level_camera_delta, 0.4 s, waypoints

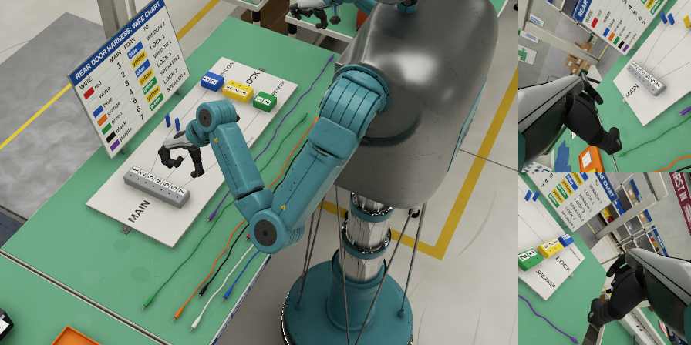R 139 1174 1572, 0 97 24, -89 -11 45, 32, tips 16 14 111, 16 77 109, 6 43 75. L -198 1177 991, -5 97 -26, 90 -7 -43, 34, tips 16 -12 114, 16 -79 111, 6 -44 75. Base. Camera 1443, -1 77 64, 100 1 0

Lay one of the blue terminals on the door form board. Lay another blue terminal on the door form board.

R482531444504505484478t501516495i501487499m500500500 L515528482498507510478t502484492i501514497m500500500 B500500500
